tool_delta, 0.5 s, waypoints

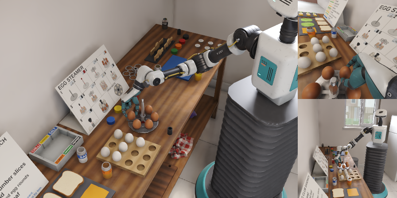R -108 1203 1224, 10 91 -40, -98 1 -22, 22, tips 15 21 124, 15 71 125, 7 45 63, -10 42 56, -22 41 51. Base. Camera 1268, -1 67 74, 100 1 0

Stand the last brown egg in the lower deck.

R495500510500500500506t500495500i500505500m500499501r500500500l501499501 B500500500
